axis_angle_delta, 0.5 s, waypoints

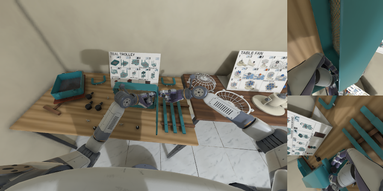R 554 -69 159, 2 100 0, 42 -1 -91, 26, tips 15 26 124, 24 67 125, 6 67 126, -10 40 66, -21 39 59. L 540 -26 155, 52 -85 6, -11 0 99, 0, tips 15 -41 124, 16 -53 125, 7 -46 63, -10 -43 55, -22 -42 51. Base. Head 5 49. Camera 127 6 619, 65 5 -76, 8 -100 0

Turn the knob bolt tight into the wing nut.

right position: 0.0 0.0 0.1; rotation: -0.03 -1.00 0.00 46.9; gripper: 2.6; thumb: 0.0 0.0 0.0; index: 0.0 0.0 0.0; middle: 0.0 0.0 0.0; ring: 0.0 0.1 0.0; little: 0.0 0.0 0.1
left position: 0.0 -0.1 0.0; gripper: 0.0; thumb: 0.3 -1.5 -0.6; index: 0.3 1.6 -0.7; middle: 0.0 0.0 0.0; ring: 0.0 0.0 0.1; little: 0.0 0.0 0.0
base: 0.0 0.0 0.0
head: 0.1 0.0
